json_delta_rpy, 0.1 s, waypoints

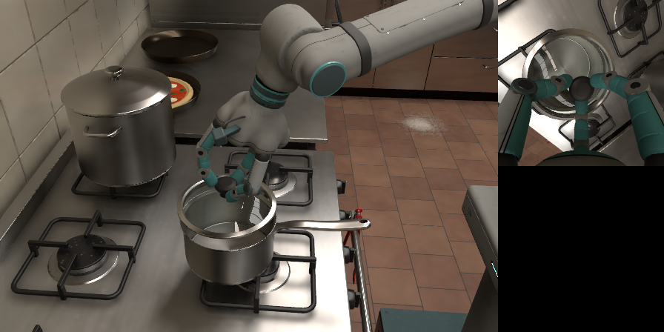R 683 179 1088, 36 0 -93, 47 -87 18, 31, tips 0 -25 179, 23 13 178, -21 14 178. Camera 586 863 1604, 7 -82 -57, -100 -8 0

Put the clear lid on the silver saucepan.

{"arm": {"position": {"x": -2.0, "y": -0.2, "z": -22.0}, "grip": 0.09, "thumb": {"thumb_x": 0.0, "thumb_y": 27.7, "thumb_z": -16.4}, "index": {"index_x": -33.0, "index_y": -19.8, "index_z": -24.5}, "middle": {"middle_x": 32.3, "middle_y": -19.8, "middle_z": -23.3}}}
